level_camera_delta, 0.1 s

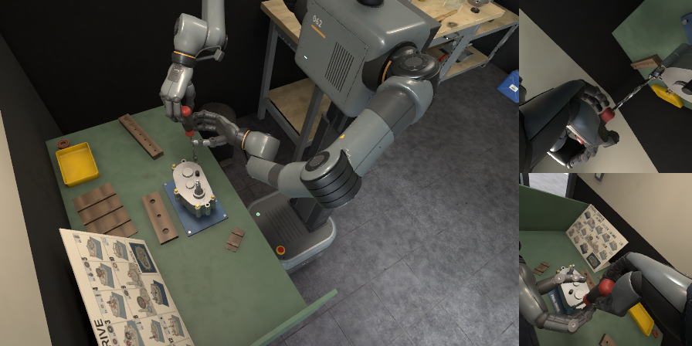R -148 659 647, 10 99 -8, -47 -3 -88, 22, tips 17 26 123, 25 67 124, 6 64 125, -13 40 62. L -122 722 632, -98 0 -21, 21 -15 -97, 53, tips 17 -12 124, 27 -81 124, 6 -81 124, -16 -82 121. Base. Camera 1807, 8 82 57, 99 -10 0

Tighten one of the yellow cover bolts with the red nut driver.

R500500500500500500485t501516496i499492498m500492497r500500497 L500500500500500500499t500501500i500500500m500500500r500500500 B500500500
